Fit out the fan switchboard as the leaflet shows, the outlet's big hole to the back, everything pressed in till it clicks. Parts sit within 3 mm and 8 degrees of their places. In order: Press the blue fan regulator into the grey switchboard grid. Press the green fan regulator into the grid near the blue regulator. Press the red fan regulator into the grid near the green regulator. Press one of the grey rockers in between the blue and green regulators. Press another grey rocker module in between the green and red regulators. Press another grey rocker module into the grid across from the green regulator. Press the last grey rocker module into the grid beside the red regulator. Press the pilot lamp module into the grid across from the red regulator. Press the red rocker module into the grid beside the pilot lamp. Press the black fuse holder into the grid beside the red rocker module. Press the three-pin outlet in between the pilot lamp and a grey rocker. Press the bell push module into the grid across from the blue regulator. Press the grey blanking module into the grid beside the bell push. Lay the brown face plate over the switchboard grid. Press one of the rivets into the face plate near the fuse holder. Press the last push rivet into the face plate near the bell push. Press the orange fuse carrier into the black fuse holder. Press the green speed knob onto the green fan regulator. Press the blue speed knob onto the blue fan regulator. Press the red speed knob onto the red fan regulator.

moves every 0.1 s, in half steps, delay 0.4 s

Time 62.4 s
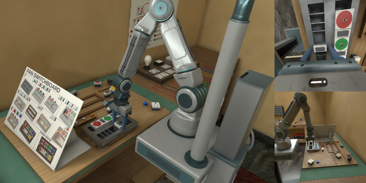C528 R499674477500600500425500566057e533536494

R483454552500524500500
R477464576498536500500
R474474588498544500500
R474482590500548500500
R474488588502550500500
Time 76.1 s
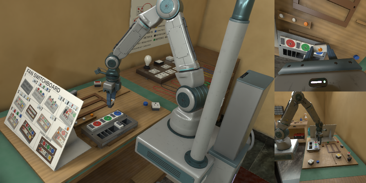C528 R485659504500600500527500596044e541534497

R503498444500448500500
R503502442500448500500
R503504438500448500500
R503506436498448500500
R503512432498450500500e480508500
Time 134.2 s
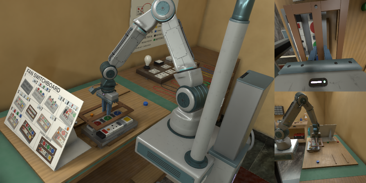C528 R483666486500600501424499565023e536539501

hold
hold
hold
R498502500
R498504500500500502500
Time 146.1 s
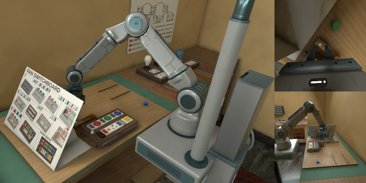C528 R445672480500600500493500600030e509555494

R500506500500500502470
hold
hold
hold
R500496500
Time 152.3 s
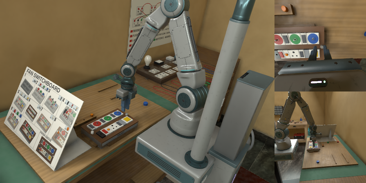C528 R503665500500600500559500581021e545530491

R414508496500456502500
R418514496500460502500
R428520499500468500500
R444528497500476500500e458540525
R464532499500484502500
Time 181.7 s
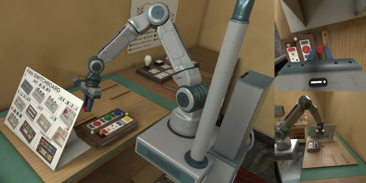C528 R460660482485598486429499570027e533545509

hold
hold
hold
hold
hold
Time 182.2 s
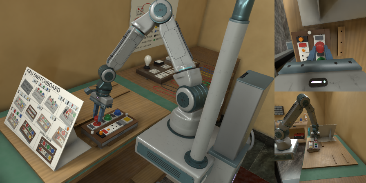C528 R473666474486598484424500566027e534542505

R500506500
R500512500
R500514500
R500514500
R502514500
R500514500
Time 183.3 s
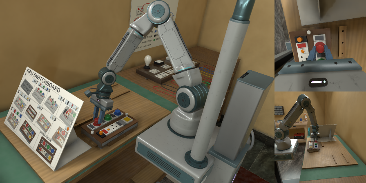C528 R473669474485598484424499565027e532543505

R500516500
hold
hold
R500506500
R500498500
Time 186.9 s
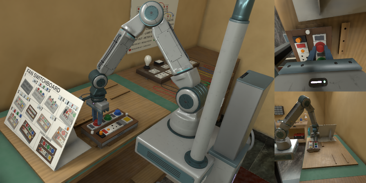C528 R473670474500600501424500566027e524543495

R500516500e490510508
R500518500
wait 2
R500506500
R500498500
R500496500
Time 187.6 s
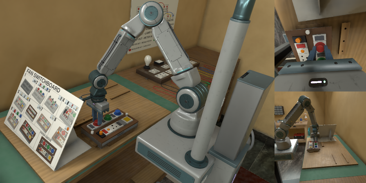C528 R473670474500600501425499566027e523544495

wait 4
R500492502
hold
hold
hold
R500494500500500500510
R500494500500500500508
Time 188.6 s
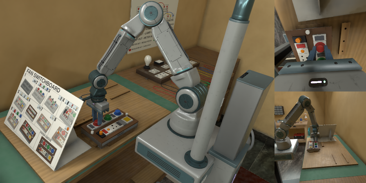C528 R473670474500600501425500566027e523543496

hold
hold
R502490500
R502468500
R502442500
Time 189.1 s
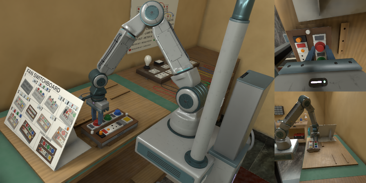C528 R472669474500600500425499566035e524543496

R504424500
R510414498500500500540
R518408498500500500540
R532412497498500500540
R548424495498500500535
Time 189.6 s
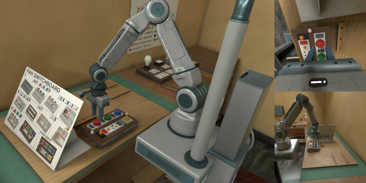C528 R473660474500600500425499566035e529540495

R554454493
R550492491
R534512495
R516510500
R504502500
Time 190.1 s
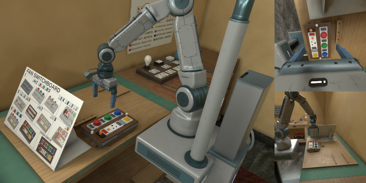C528 R480640473499600500425499566110e549527486

hold
hold
hold
hold
R500504500
hold
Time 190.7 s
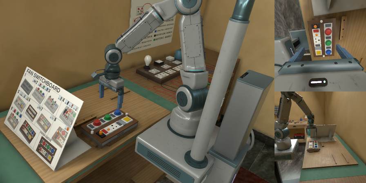C528 R487639472500600500425500566110e555524481

hold
hold
hold
hold
hold
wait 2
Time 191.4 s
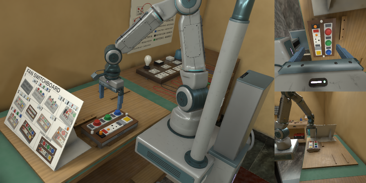C528 R487640472500600500425500566110e554525482

hold
hold
hold
hold
hold
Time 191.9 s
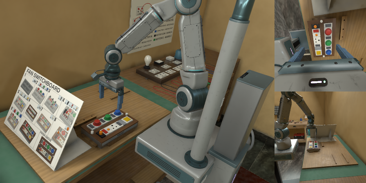C528 R487640472500600500425500566110e554525482

done
